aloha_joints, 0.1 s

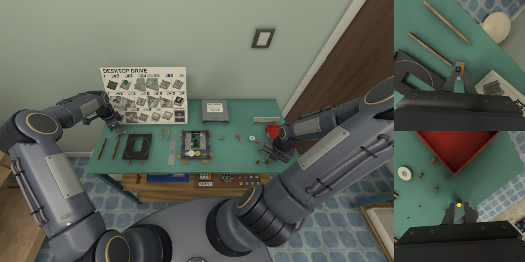R joints 53 20 8 124 -39 27 -141, 270 -429 35, 0 0 -100, -79 -62 0, 21. L joints 10 60 10 61 -33 62 -59, 621 253 40, 0 1 -100, 94 34 0, 19. Torso joints 540. Base. Head -15 54. Camera 43 -19 724, 56 -15 -81, -26 -97 0
[0.173, 1.053, 0.173, 1.058, -0.580, 1.079, -1.024, 0.18, 0.934, 0.351, 0.145, 2.157, -0.681, 0.470, -2.453, 0.19, 0.540, 0.000, 0.000, 0.000, -0.259, 0.950]

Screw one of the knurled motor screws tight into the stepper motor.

[0.173, 1.053, 0.173, 1.058, -0.580, 1.079, -1.024, 0.18, 0.953, 0.365, 0.164, 2.155, -0.709, 0.467, -2.551, 0.19, 0.540, 0.000, 0.000, 0.000, -0.258, 0.950]
